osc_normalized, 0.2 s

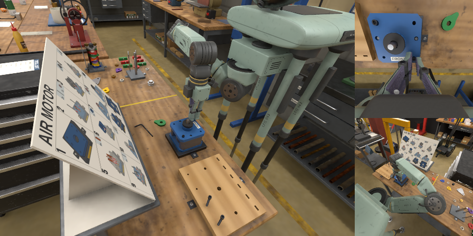R 478 51 81, 0 0 -100, 0 -100 0, 8. Base. Camera 812 504 524, -39 -66 -64, -89 46 7

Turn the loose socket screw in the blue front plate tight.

[0.004, 0.014, 0.000, 0.001, 0.000, -0.701, 0.90, 0.000, 0.000, 0.000]
